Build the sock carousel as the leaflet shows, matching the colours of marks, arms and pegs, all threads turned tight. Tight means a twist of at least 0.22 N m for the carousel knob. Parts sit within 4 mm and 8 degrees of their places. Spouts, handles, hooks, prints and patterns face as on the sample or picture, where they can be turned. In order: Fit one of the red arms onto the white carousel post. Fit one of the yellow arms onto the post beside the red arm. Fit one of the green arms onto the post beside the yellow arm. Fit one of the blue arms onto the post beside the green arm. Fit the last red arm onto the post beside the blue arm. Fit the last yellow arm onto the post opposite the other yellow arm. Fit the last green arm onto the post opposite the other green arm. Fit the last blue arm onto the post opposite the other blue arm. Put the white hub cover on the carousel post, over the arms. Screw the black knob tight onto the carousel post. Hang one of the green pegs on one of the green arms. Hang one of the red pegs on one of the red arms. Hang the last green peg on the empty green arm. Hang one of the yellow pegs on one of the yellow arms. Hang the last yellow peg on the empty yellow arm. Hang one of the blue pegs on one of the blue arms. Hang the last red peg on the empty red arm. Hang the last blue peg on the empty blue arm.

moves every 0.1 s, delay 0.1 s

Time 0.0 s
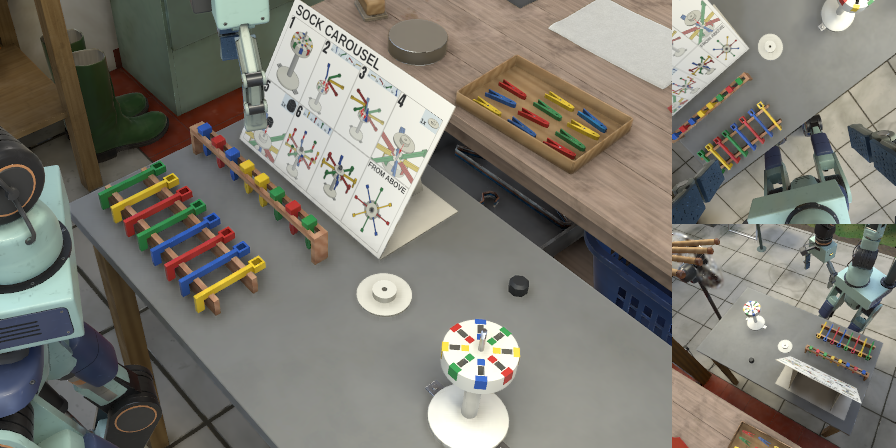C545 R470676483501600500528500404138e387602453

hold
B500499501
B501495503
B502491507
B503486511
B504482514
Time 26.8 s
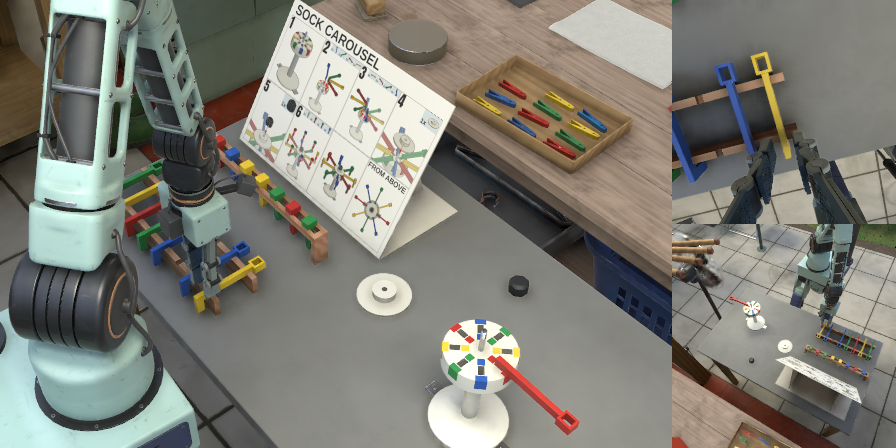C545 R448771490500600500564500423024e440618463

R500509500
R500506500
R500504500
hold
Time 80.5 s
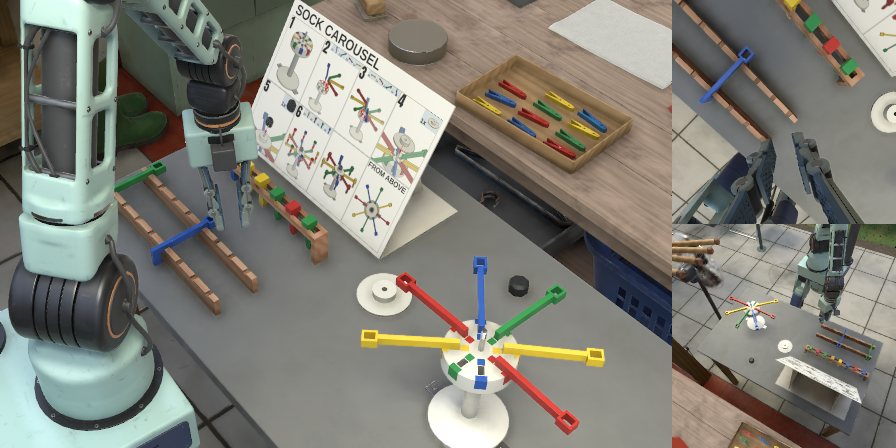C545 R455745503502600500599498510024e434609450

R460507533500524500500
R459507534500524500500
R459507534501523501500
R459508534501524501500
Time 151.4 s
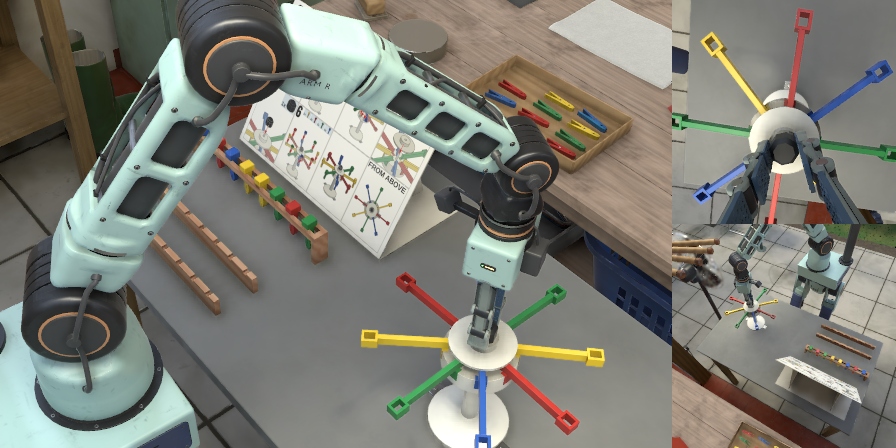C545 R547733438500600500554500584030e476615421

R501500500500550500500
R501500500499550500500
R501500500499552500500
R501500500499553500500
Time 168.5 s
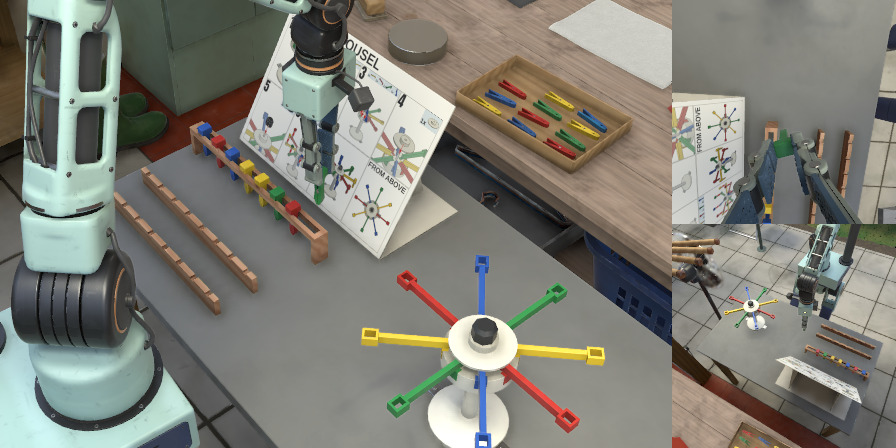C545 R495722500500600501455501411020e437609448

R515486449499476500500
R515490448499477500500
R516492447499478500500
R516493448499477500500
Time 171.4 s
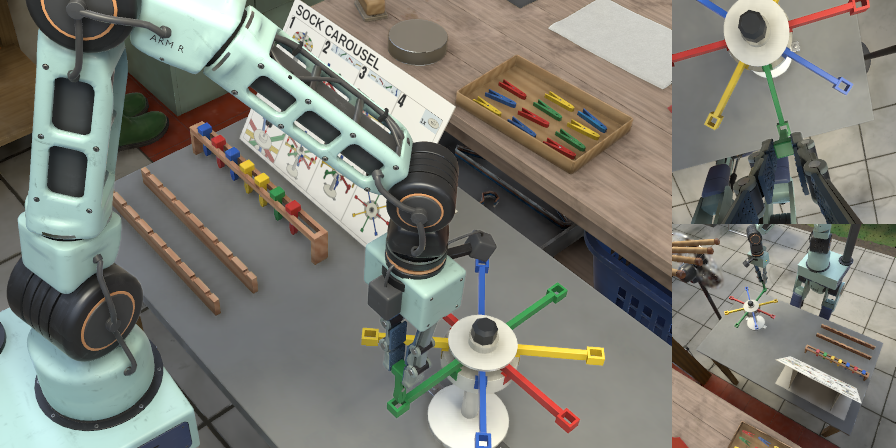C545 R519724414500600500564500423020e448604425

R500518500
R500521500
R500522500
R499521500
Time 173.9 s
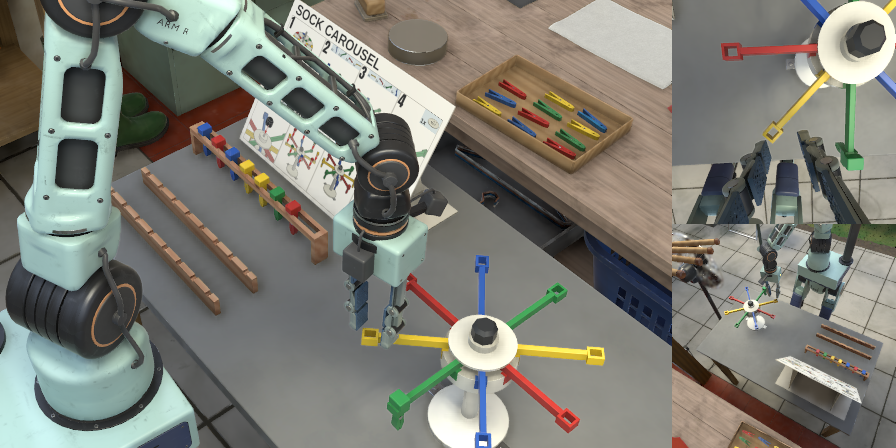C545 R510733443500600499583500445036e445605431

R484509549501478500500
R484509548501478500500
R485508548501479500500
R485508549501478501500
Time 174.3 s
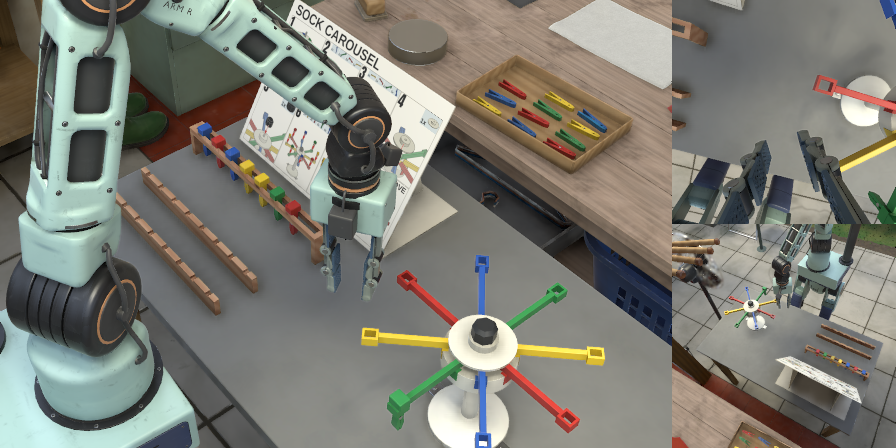C545 R503737464501600499597499475037e445606438

R484509549501478501500
R484509548501479500500e498508523
R485508549501479500500e497510524
R485509549501478500500e499511524
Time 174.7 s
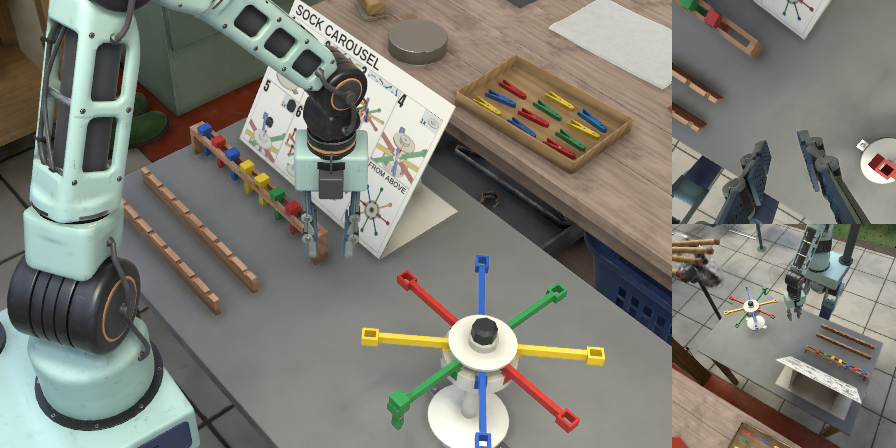C545 R495741486500600499600500508036e444610449

R485509549501478500500
R484509549501479500500
R484510549501478500500
R485511548501479500500
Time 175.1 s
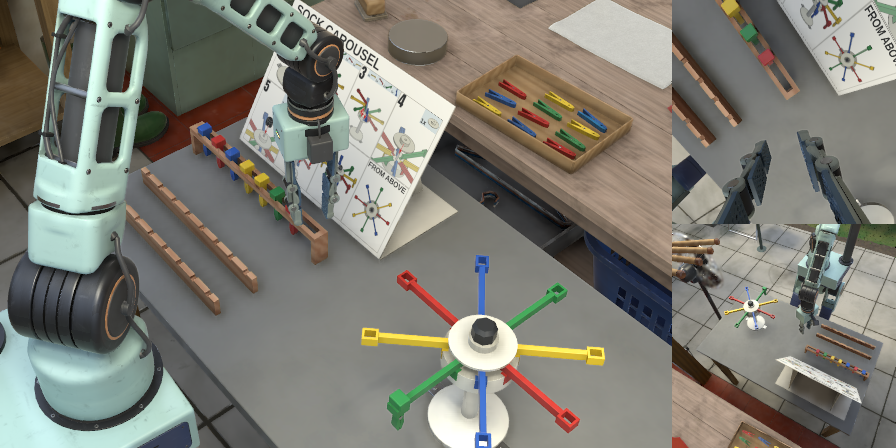C545 R488745508500600499591500541036e444616460

R485515548501480500500
R486519544501483500500
R490525534501489500500
R493529524501494500500e502522524
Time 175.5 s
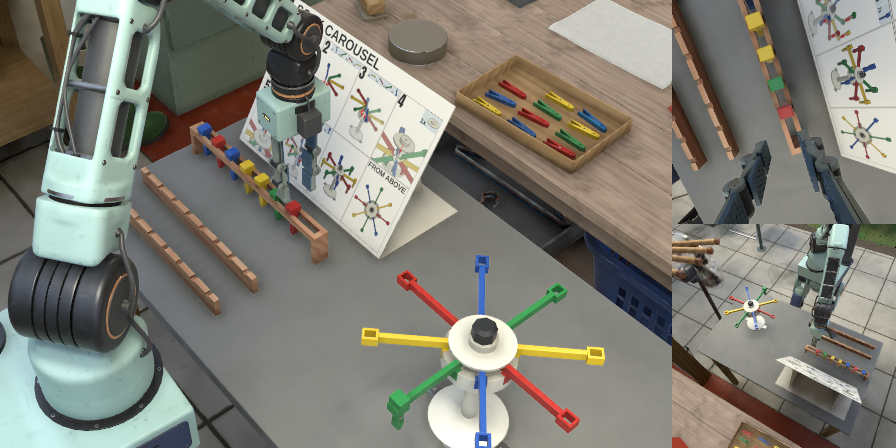C545 R482753527500600499578500562037e446626472

R497524511501498500500
R499516502
R501507499501500500500
hold
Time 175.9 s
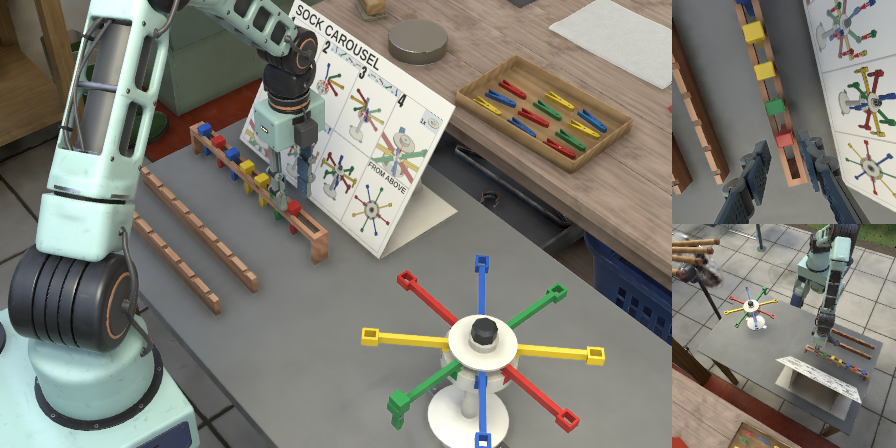C545 R481761529500600500577500564036e447630477

hold
hold
R500503501
R500507502
R500510502
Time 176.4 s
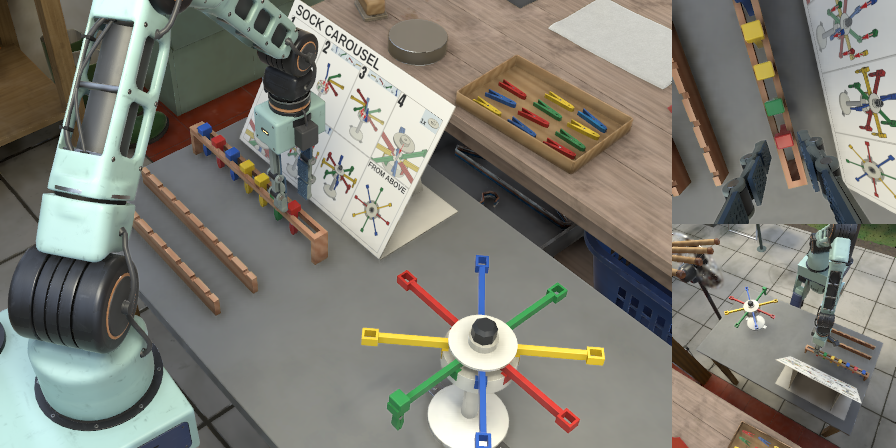C545 R481763530500600500577500564036e447631477

R500510501
R501509500
R501507500
R500503500
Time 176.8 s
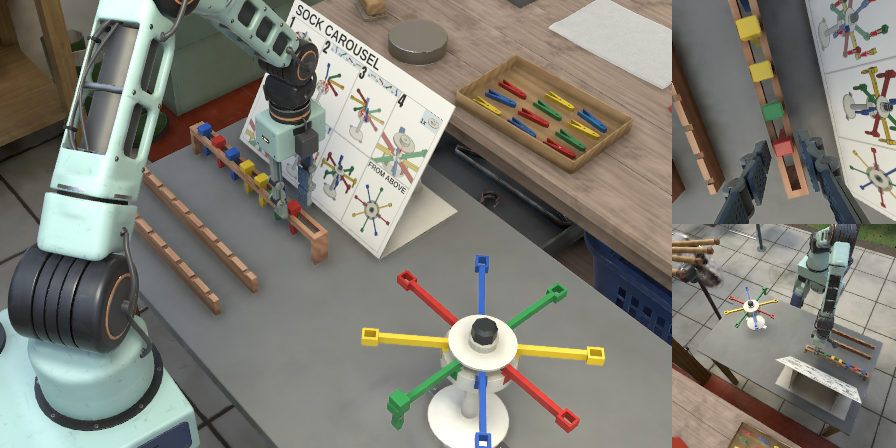C545 R481767530500600500577500564037e448633479

hold
R500500500
hold
R500500500500500500464
hold
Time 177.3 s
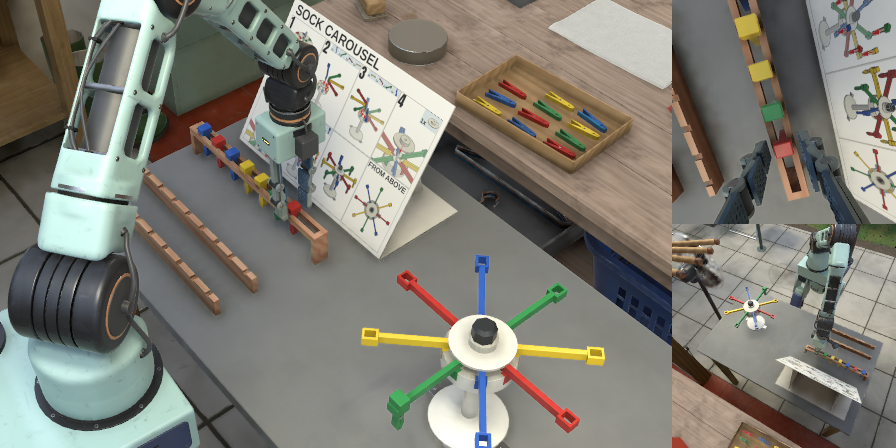C545 R481767530500600500577500564036e448634479

hold
hold
hold
hold
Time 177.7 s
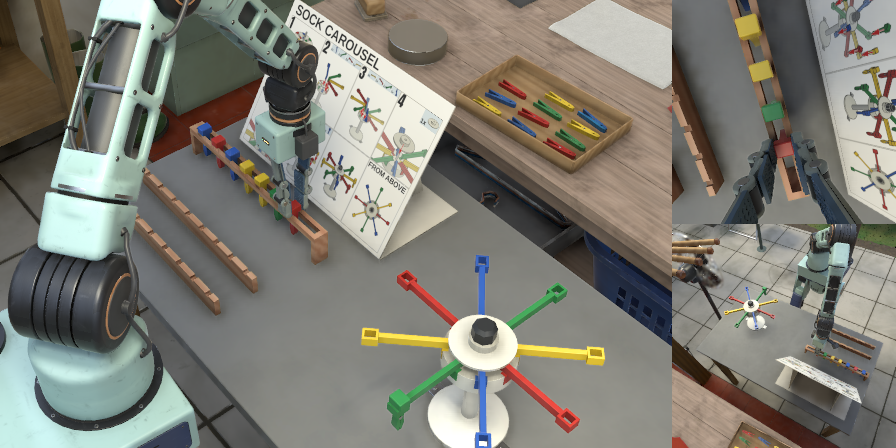C545 R481767530500600500577500564021e448633479

hold
hold
R500494500
R500486500
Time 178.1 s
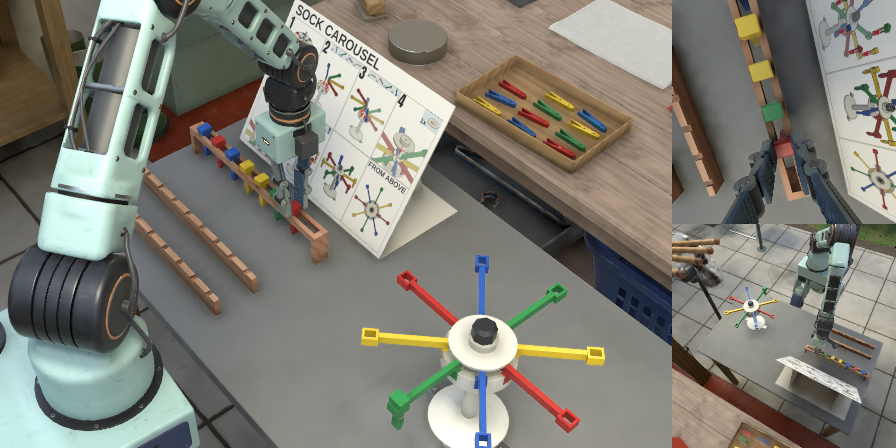C545 R481767530500600500577500564020e448633479

R500474500
R501463500
R501454498
R503449496e490478478
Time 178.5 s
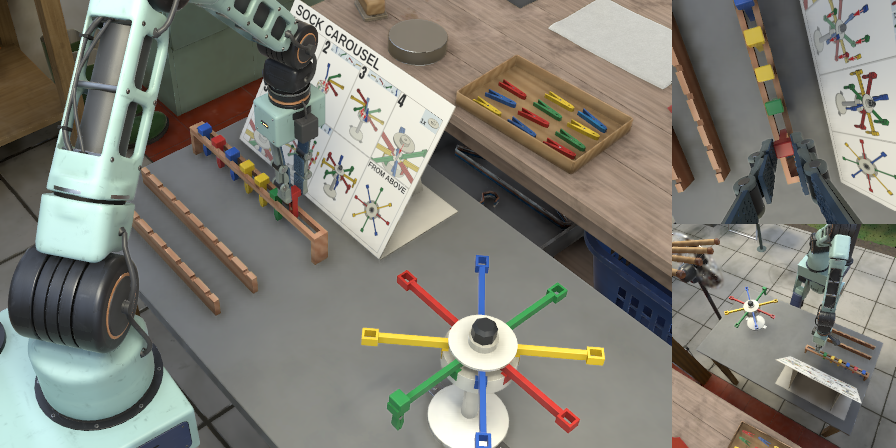C545 R481753530500600500577500564020e445625472

R508450489e492479476
R513455482
R519460474
R523466469
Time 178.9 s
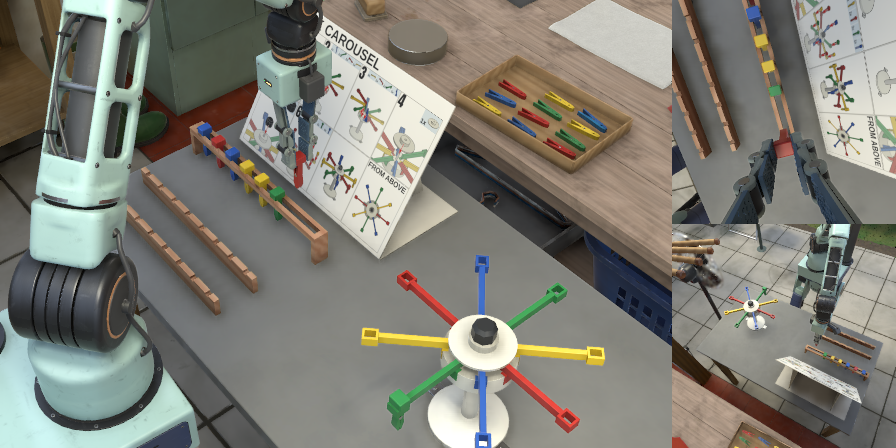C545 R486732524500600501577499564020e443616460

R526474465
R528479462
R529485460
R530489459
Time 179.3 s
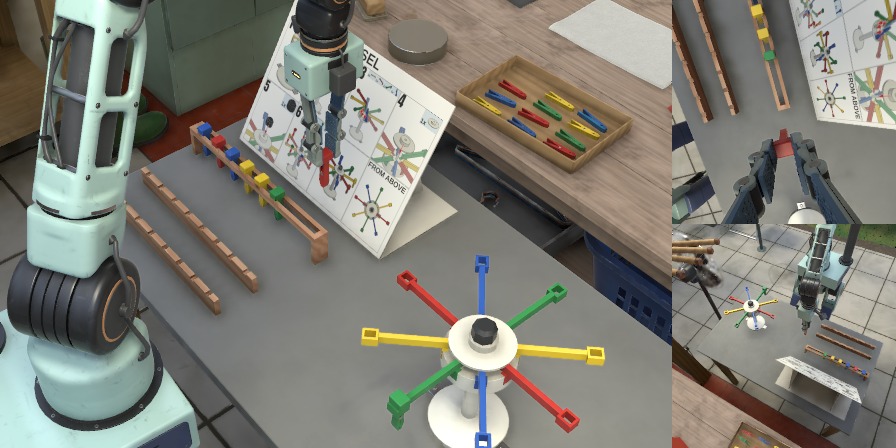C545 R498721508500600501577500564020e446610448

R531492458
R531492458
R530493458e505497489
R531494458500500500500
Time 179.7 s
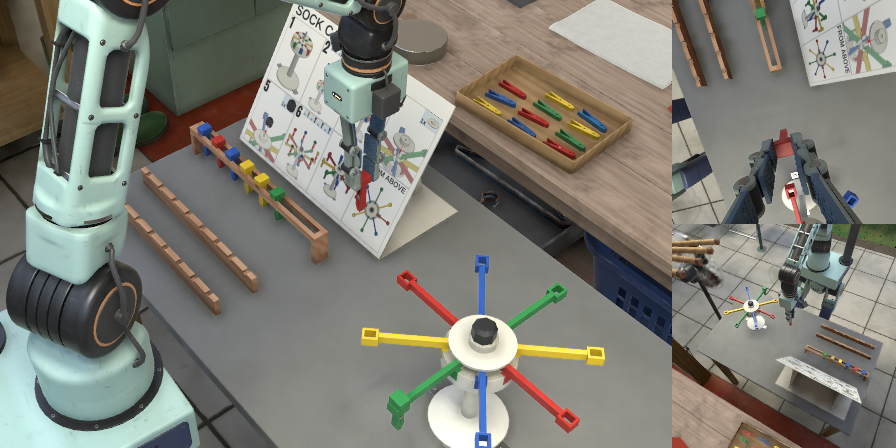C545 R511717489500600500577500564020e449608441

R531494458
R531494458
R531493459
R532493458
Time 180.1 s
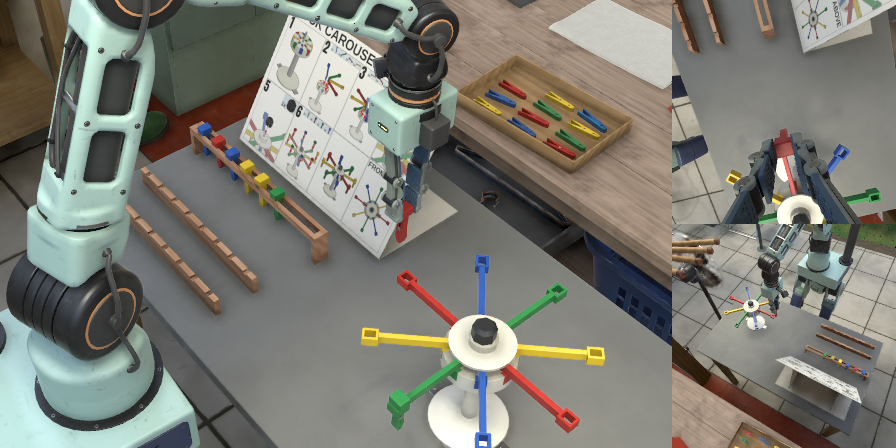C545 R525714471500600501577500564020e453608437

R531494458
R531494457
R531494458e516505498
R531494458
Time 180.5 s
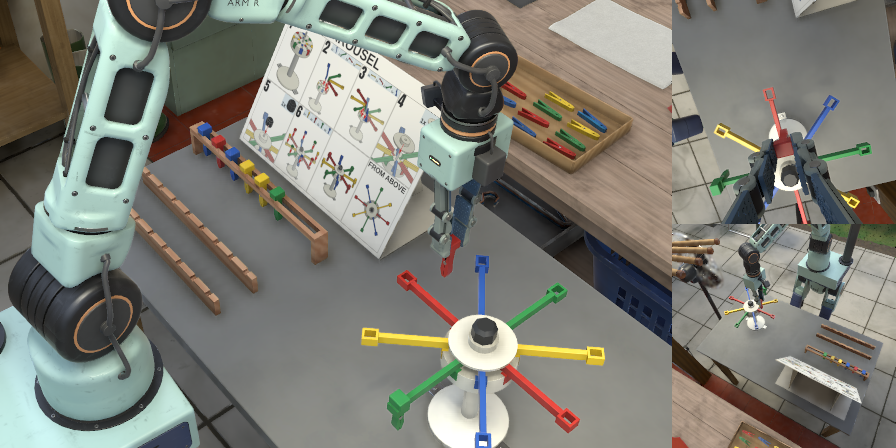C545 R539711452499600500577500564020e460610435

R531494458
R531494457
R531494459
R531494459
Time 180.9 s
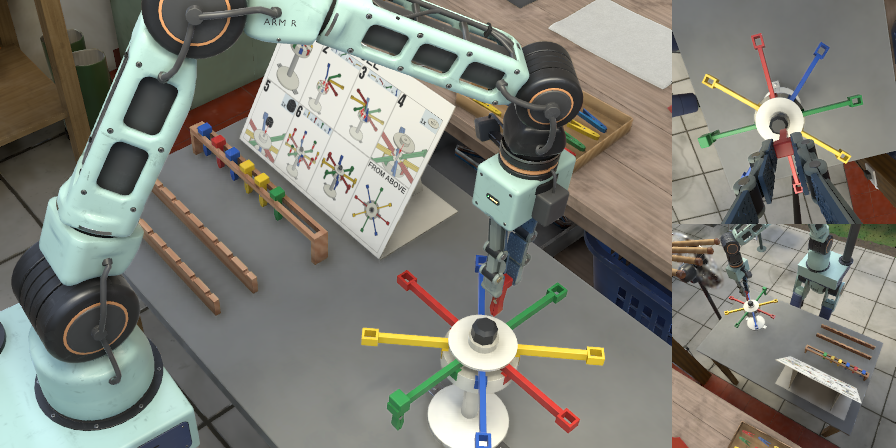C545 R553709434499600500577500564020e471614432

R531496457
R529500460e528516491
R524508468e525516493
R518516477e520514494
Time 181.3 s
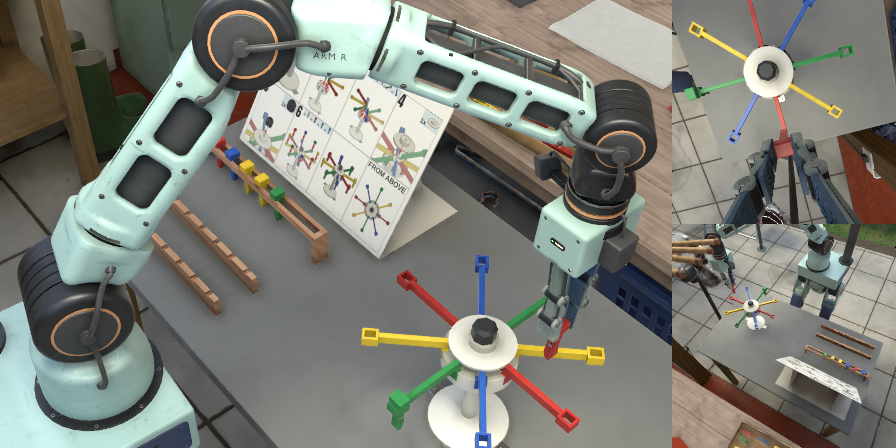C545 R566708416499600500577500564020e483621428

R510517487e512509497
R503514496e505504500
R500508500
hold
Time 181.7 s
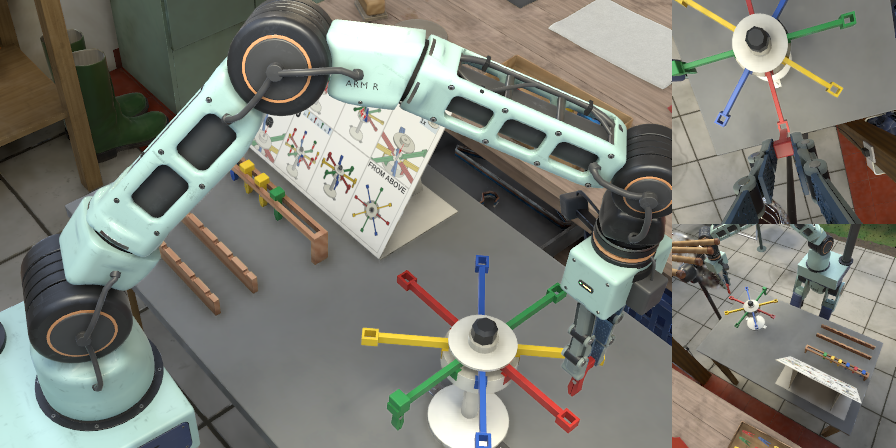C545 R570714411500600500577500564020e486624427

hold
hold
R500503499
R501507497
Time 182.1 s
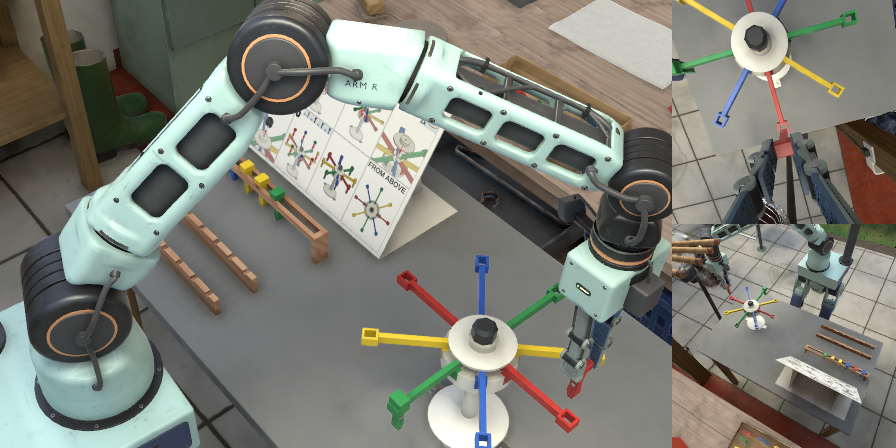C545 R570715411500600500577500564020e486624427

R501511496
R501513496
R501514497
R500514498
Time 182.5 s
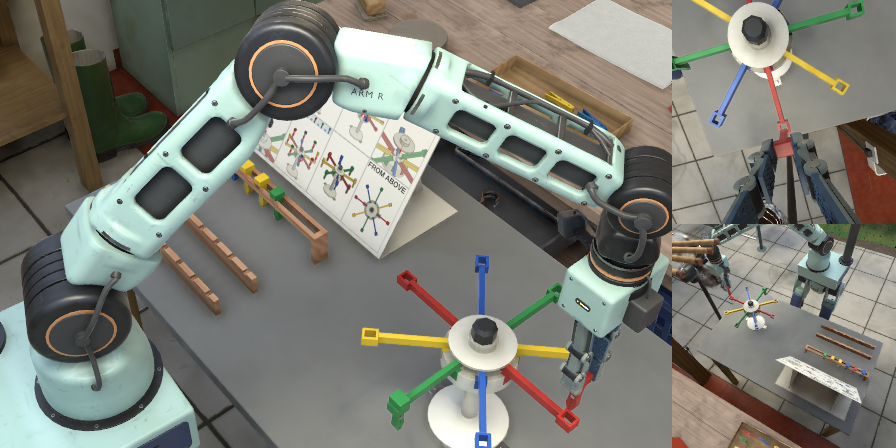C545 R570720409500600500577500564020e488625427

R500514500500499500500
R500515500
R500518500
R500521500
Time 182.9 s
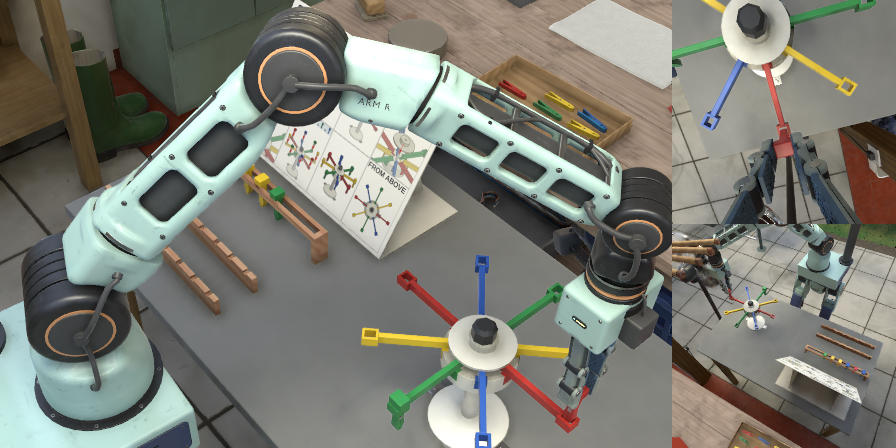C545 R570728409500600500576500564020e490627427

R500522500
R500521500
R500515500
R500509500
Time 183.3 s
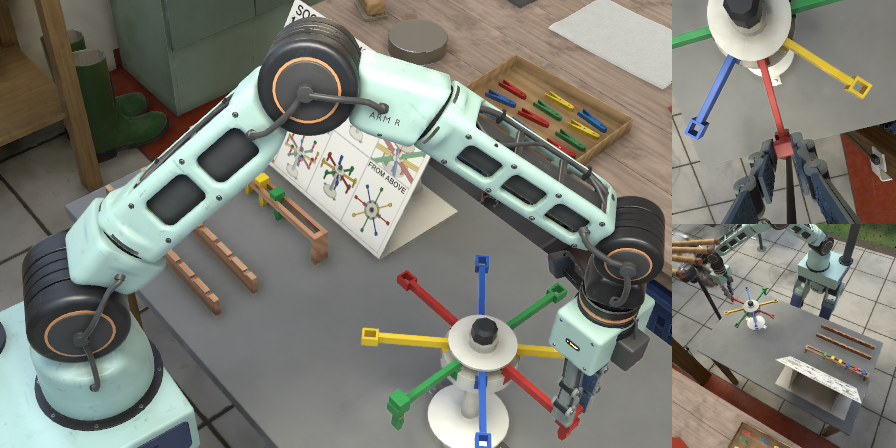C545 R571736409500600500576500564020e493630427

R499504500
hold
R500500500
hold
R500500500500500500516
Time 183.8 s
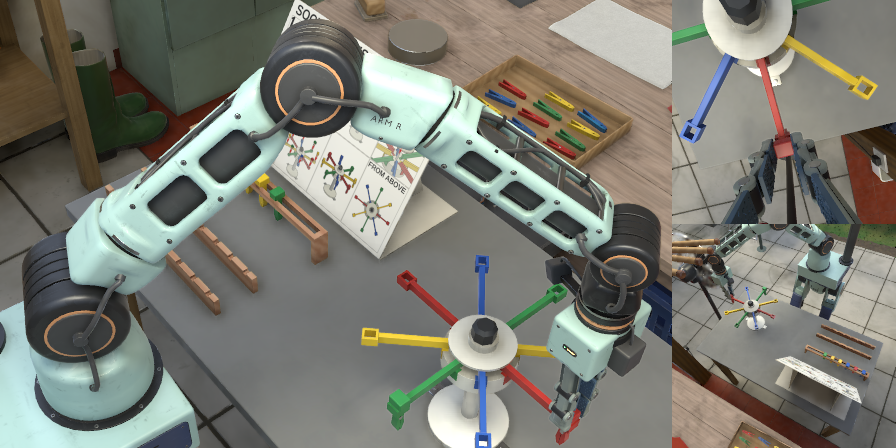C545 R570737409500600500577500564020e493630427

hold
R500500500
hold
R500499500e501501503
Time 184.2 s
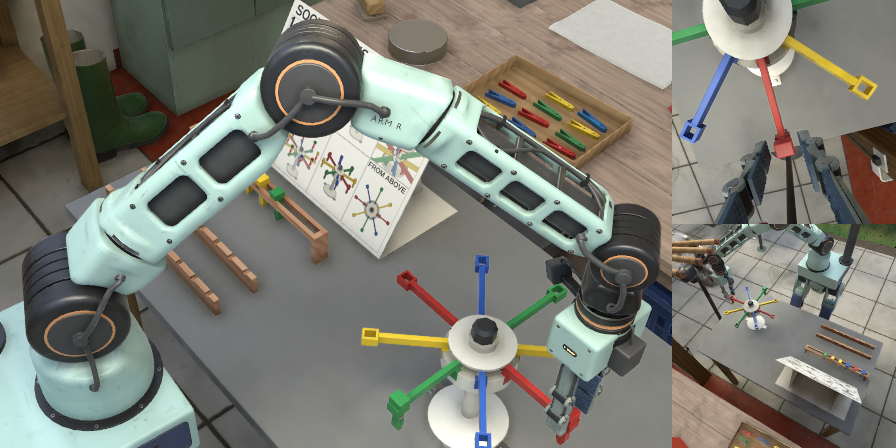C545 R570737409500600500577500564036e493630427

R500494500e499499503
R500486501e496496501
R496476506e489490502
R490469513e483484504
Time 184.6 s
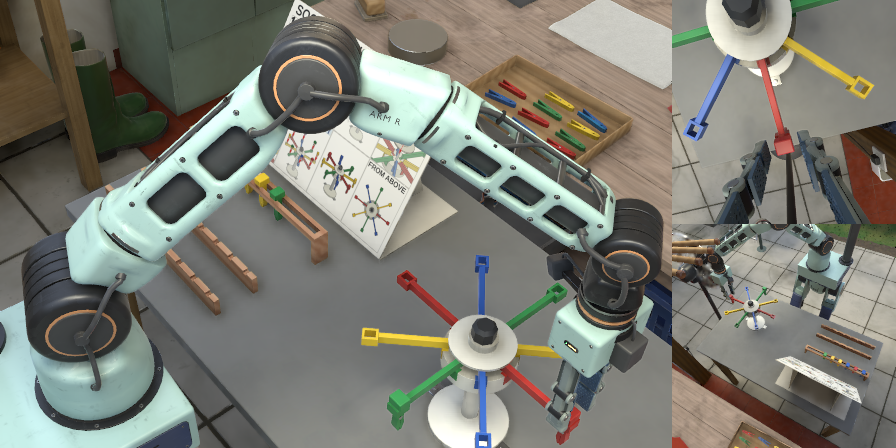C545 R570733409500600500577500564036e491628428

R481474525e476481509
R474482536e471480513
R469493542e471482515
R468500544
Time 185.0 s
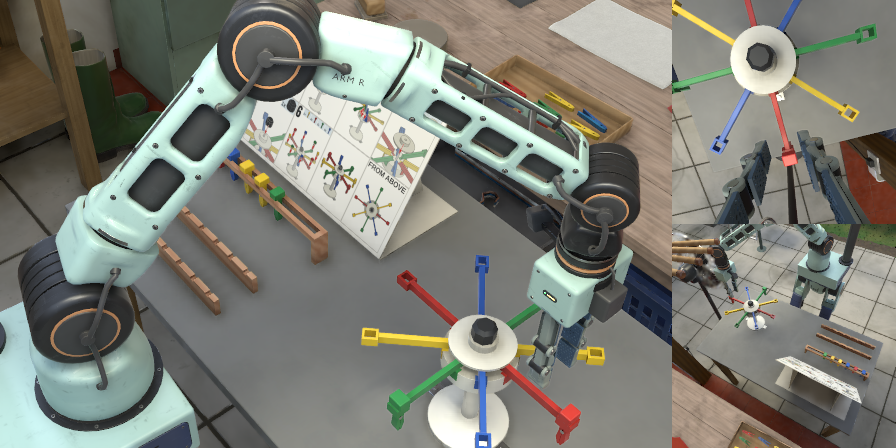C545 R561723422501600500576500564036e478619433

R468505544
R468507544
R468507543
R468507543
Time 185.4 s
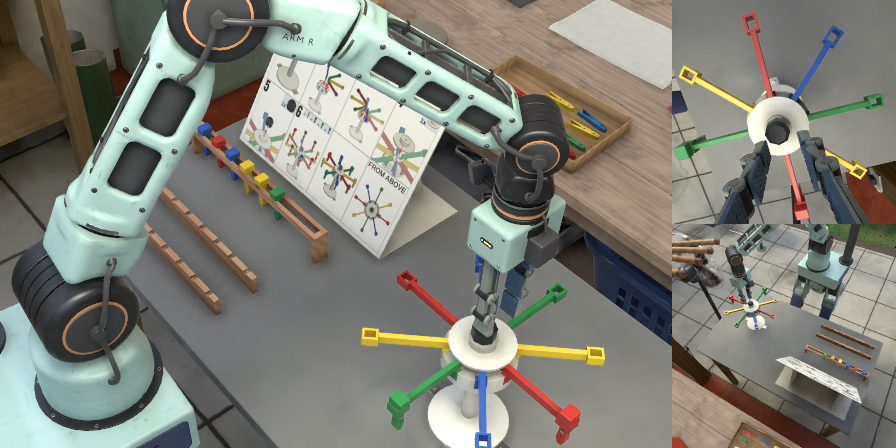C545 R546726441500600500577500564036e468614437

R468507544
R468507544e481496512
R467507545e482498514
R468507544
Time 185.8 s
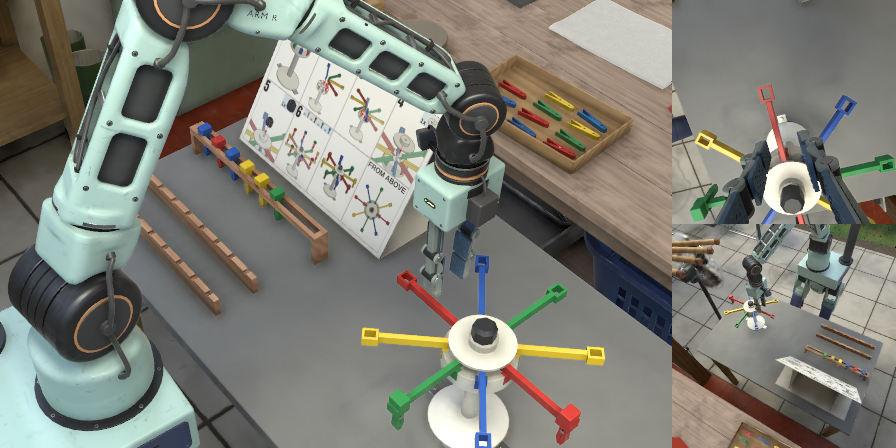C545 R532729461500600500577500564036e459612442

R468507543
R468507543
R467507545
R468507543
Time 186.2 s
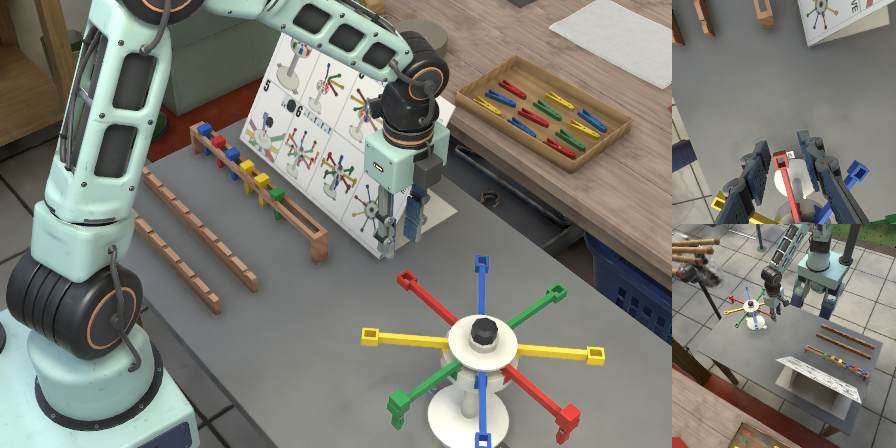C545 R517732480500600500577500564036e453612447

R469507543500501500500
R469507544e488506519
R469507544e487507520
R468507544e489508519
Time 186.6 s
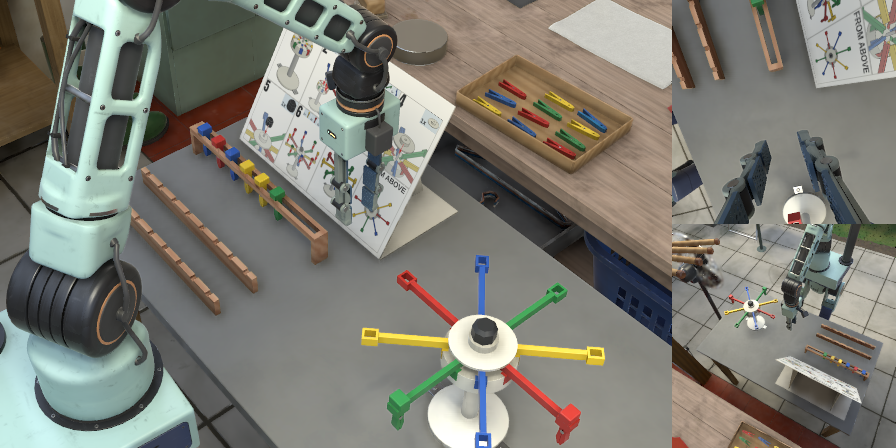C545 R503735499500600499577500564036e448614455

R468508544e489509520
R469510543
R468513544
R470516542
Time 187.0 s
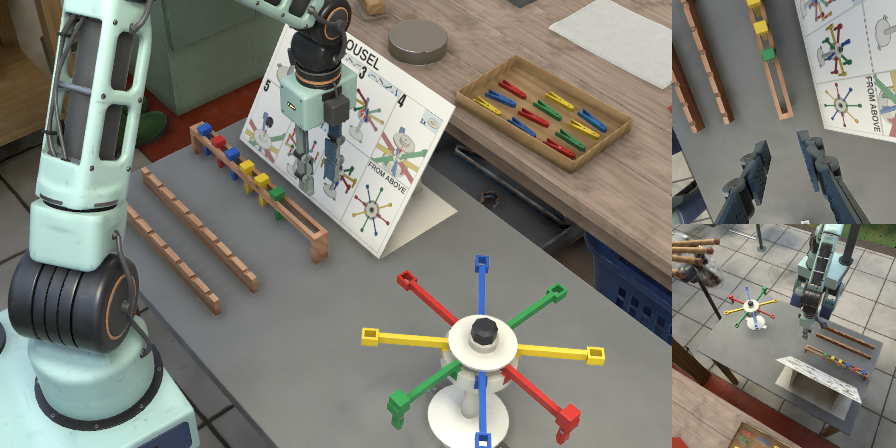C545 R489739519500600499577500564036e443619465

R471522539
R474528536
R480535528e494524526
R488537517e496523523
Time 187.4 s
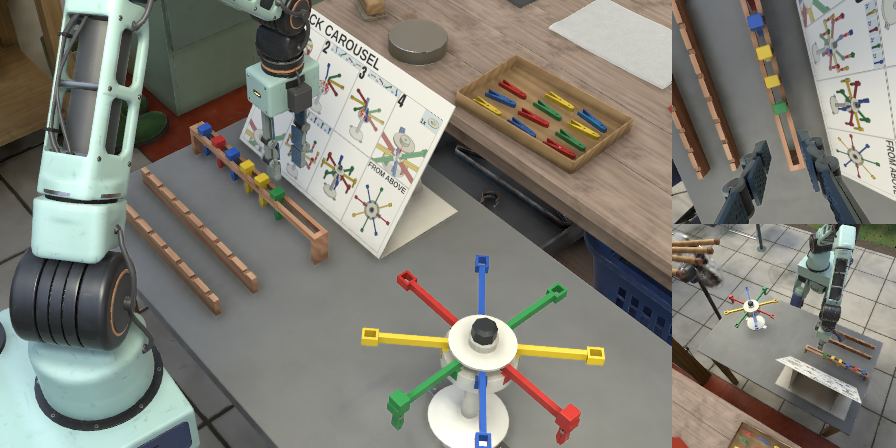C545 R476750536500600499577501564036e440629477

R495530508
R500518502
R500509499
R500503499
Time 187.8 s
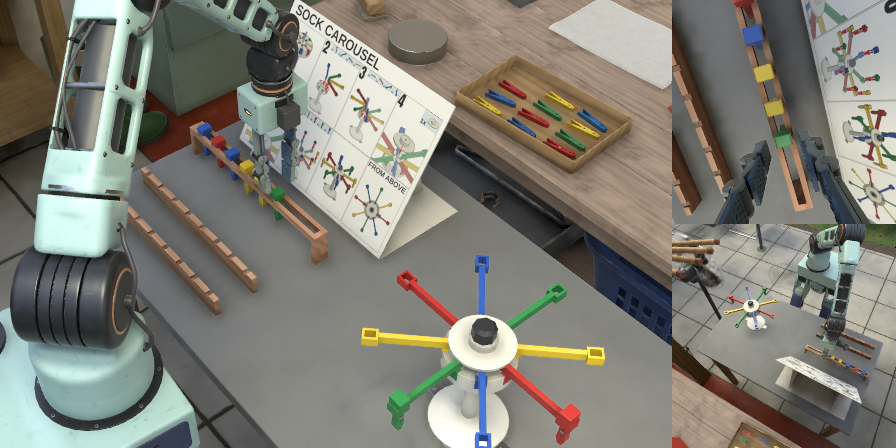C545 R474761539500600500577500564036e440634481

hold
hold
R500502500
R500506500
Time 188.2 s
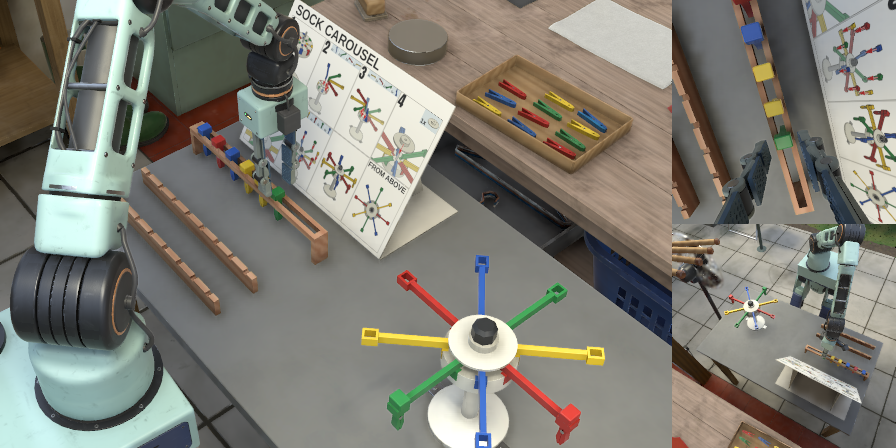C545 R474761539500600500577500564036e440634481

R501509500
R501510500
R500509500
R499507500
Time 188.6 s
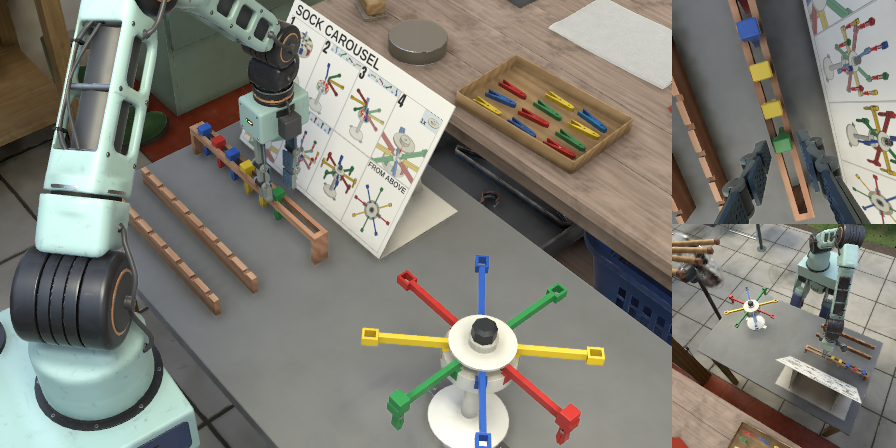C545 R474765539500600500577500564036e441636483

hold
R500501500
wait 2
R500500500500500500464
hold
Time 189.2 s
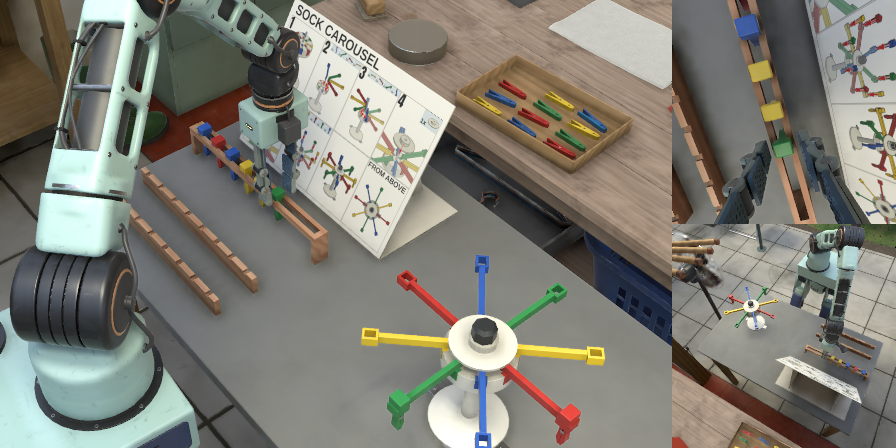C545 R474767539500600500577500564037e441637483

hold
hold
hold
hold
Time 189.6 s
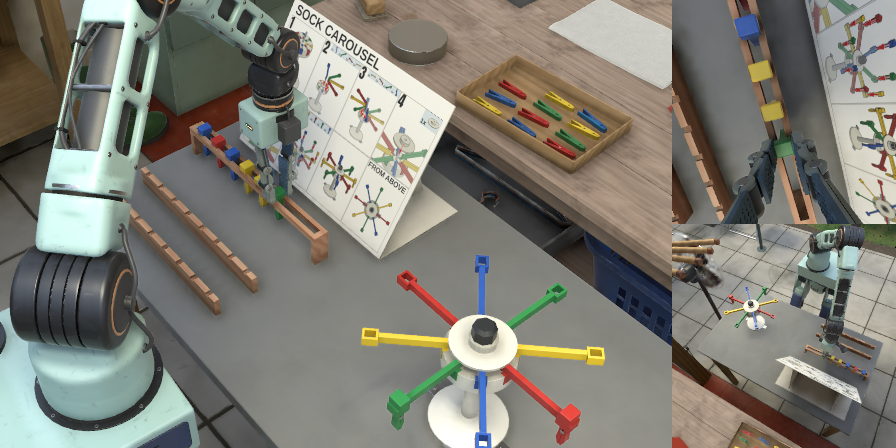C545 R474767539500600500577500564021e441637483

hold
hold
hold
hold
R500493500
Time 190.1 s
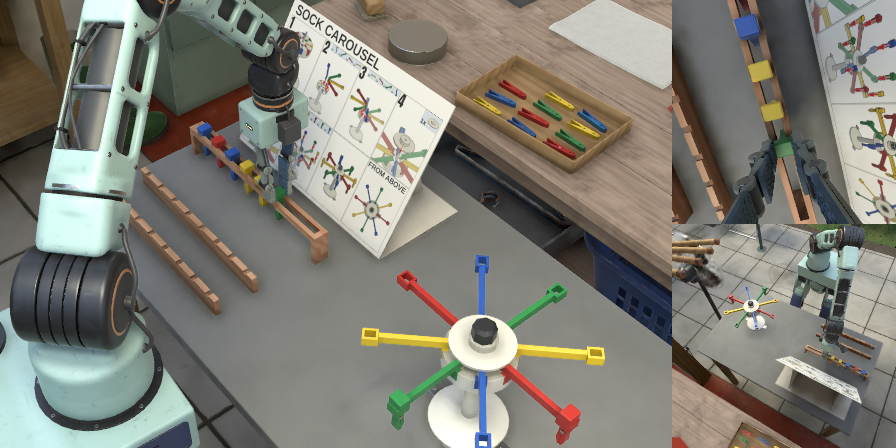C545 R474767539500600500577500564020e441637483

R500485500
R500471500
R500459500
R501451499500501500500
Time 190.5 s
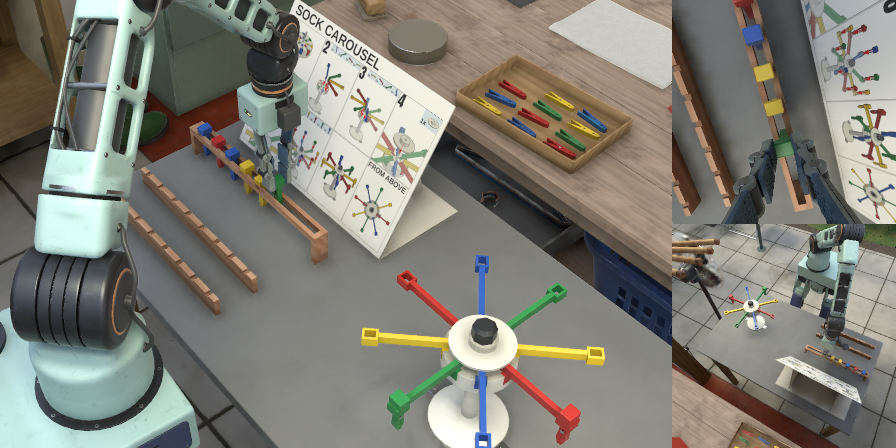C545 R474755539500600500577500564020e440631478

R503447496500503500500
R506447491499507500500e492478478
R510450485499511500500e492480477
R515457476499515500500
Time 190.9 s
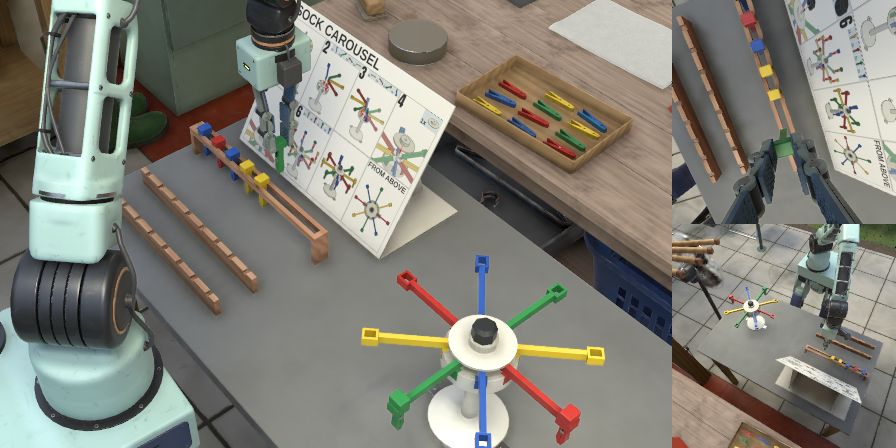C545 R477732535500600501583499555020e437620468

R521466467499518500500
R526476461500520500500
R530486459500520500500
R536492462499519501500
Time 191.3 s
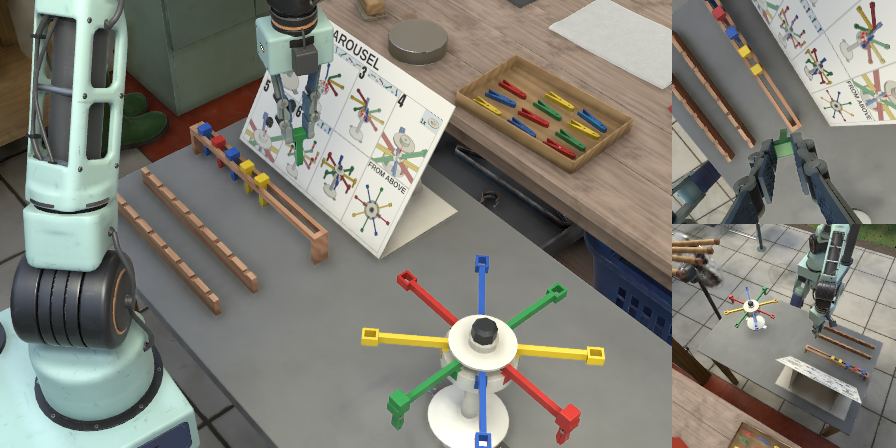C545 R488720519500600501596499529020e438613456

R541494465499519501500
R544494468499519500500e511500498
R544494469499519499500e511502501
R544494471500519499500e514504502
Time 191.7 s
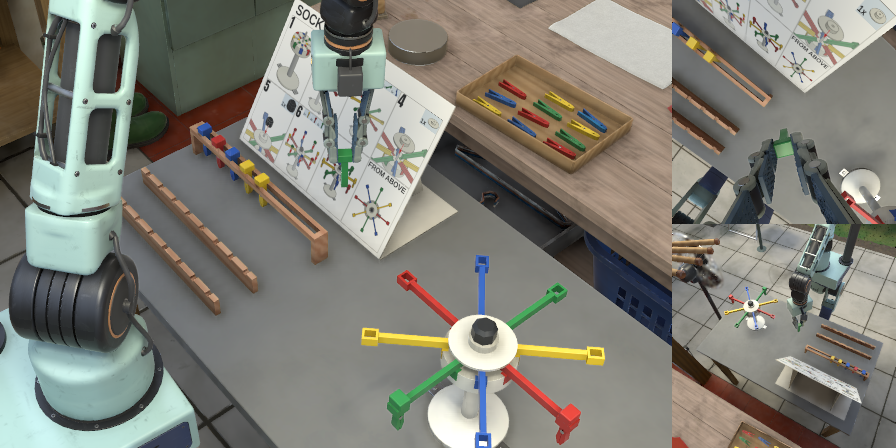C545 R507717504500600500600500500020e444613454

R546494471500519499500
R547494471500520499500
R546495471500520500500
R546494472500519500500
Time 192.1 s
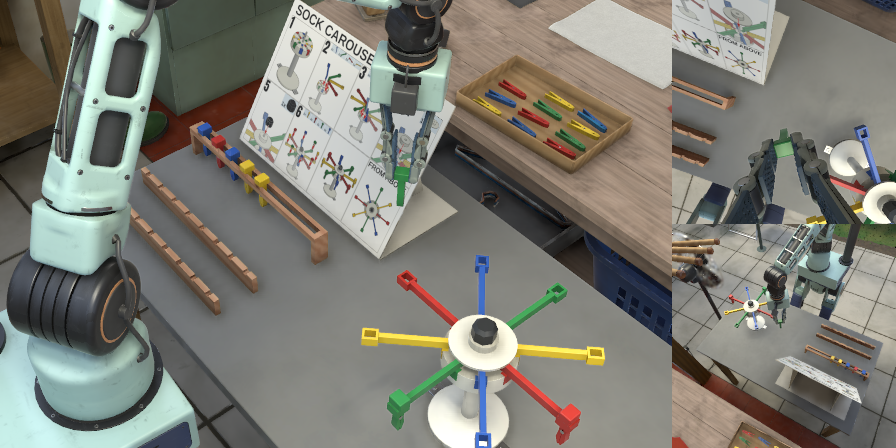C545 R527715491500600501596500470020e453616455

R546494472499519499500
R547494472499519499500
R547494472500519499500e530517505
R546495472500519499500e532519503
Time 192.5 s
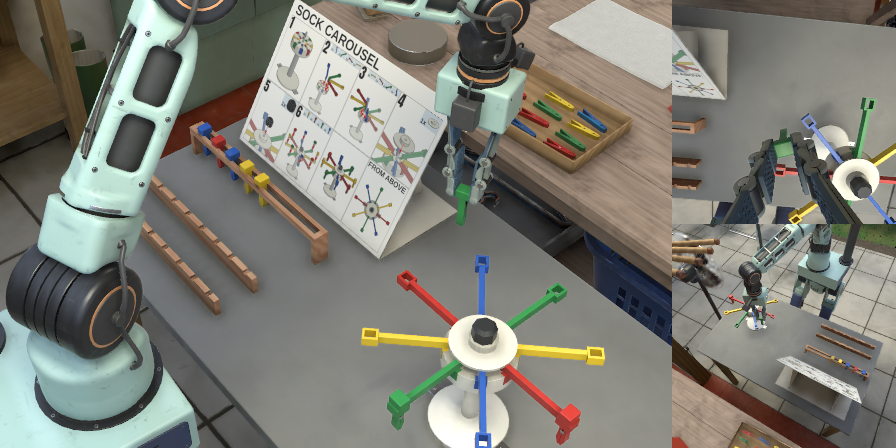C545 R548712479500600500583500444020e465622457

R546495473500519499500e534520499
R547494472500516499500e537522495
R545496473500512500500e538524492
R538501477500508500500e533523490
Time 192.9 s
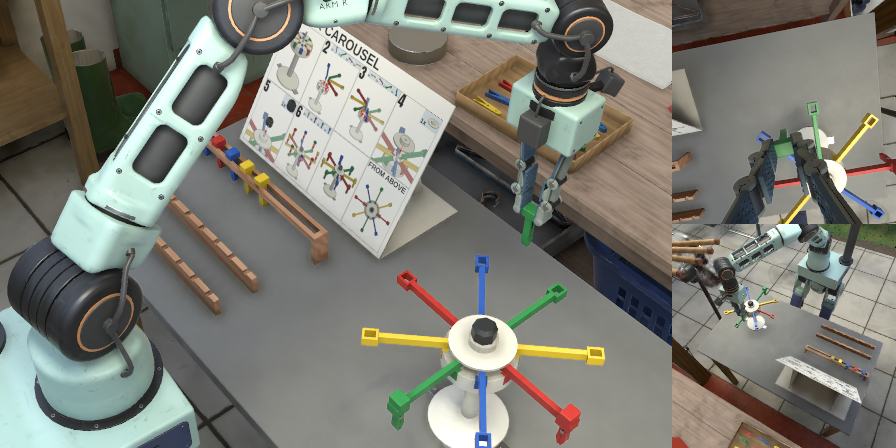C545 R568710467499600500567500426020e482633456

R530506483500504499500e526519491
R516510491e513511495
R506512496e504505500
R500508500
